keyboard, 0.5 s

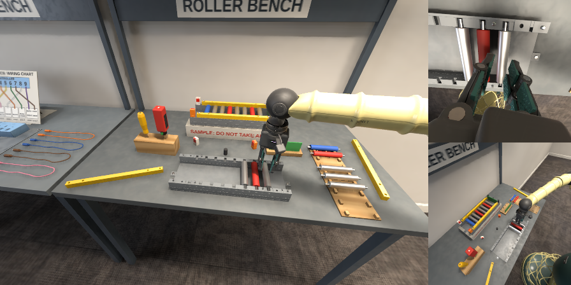R 191 441 454, 0 100 -1, 94 0 -34, 28. Base. Camera 542, 0 61 80, 100 0 0

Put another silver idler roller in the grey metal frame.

> d111 r2 s12 e32
